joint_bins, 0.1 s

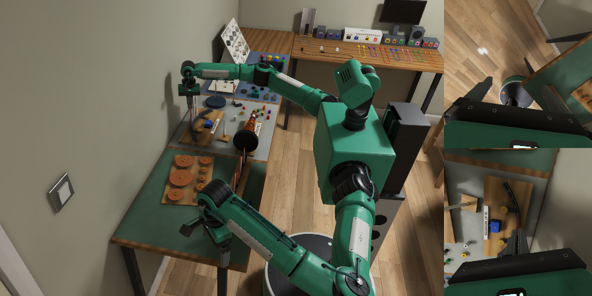R joints 96 44 -93 51 -87 93 -94, 744 -483 174, 0 0 -100, 98 20 0, 3. L joints 120 74 -101 106 103 -105 66, 498 456 284, 0 0 -100, 55 -84 0, 110. Torso joints 574. Base. Camera 424 1045 1116, 8 -78 -62, -99 -10 1

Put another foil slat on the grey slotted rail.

128 128 128 129 128 128 128 20 128 128 128 128 128 128 128 255 128 128 128 128
